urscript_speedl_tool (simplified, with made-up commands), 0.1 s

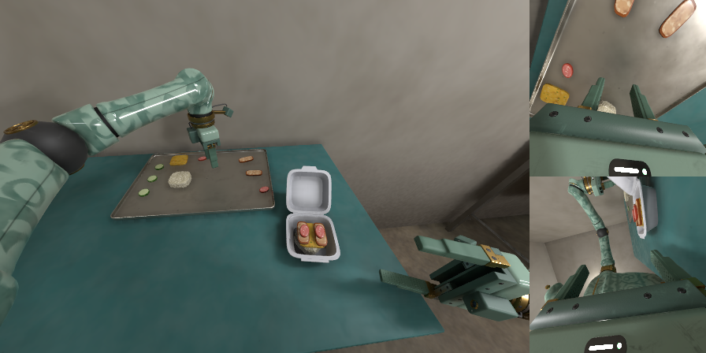R 229 298 123, -96 -1 27, -1 100 0, 110. L -171 335 463, -1 100 -1, 51 -1 -86, 46. Base. Head 17 41. Camera 399, 0 66 75, 100 0 0

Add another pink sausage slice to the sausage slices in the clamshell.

right: speedl(in_tool([0.000, 0.000, 0.000, 0.00, 0.00, 0.00]), a=5)
right: rq_move(0)
left: speedl(in_tool([-0.065, -0.223, 0.016, 0.01, -0.04, 0.62]), a=5)
left: rq_move(148)
set_base([0.000, 0.000, 0.00])
set_head([0.00, 0.00])
